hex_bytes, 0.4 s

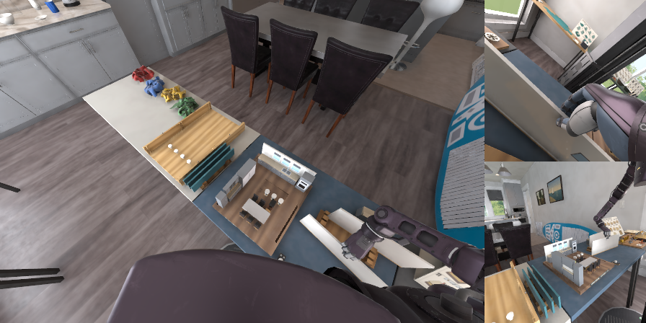R 400 700 37, -4 100 -3, -71 -5 -70, 2, tips 13 33 103, 19 47 105, 5 47 105, -8 34 51, -18 33 46. Base. Head 10 58. Camera 836, 0 85 53, 100 0 0

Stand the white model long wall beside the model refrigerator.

7FF8007C8800800800FFF7E276686481786883680B8508398027FE7E27FB80E7E3800800800800800
